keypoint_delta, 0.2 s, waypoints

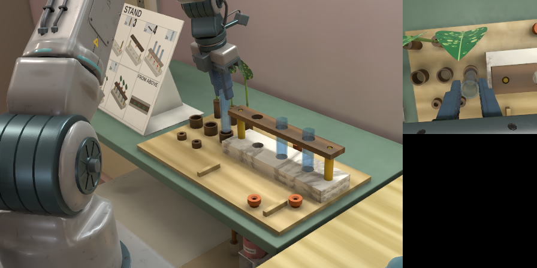R 19 485 1158, 16 98 13, 63 0 -78, 23. Camera 624, -3 45 89, 100 7 0

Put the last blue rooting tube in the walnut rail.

R502451498504500494495500505
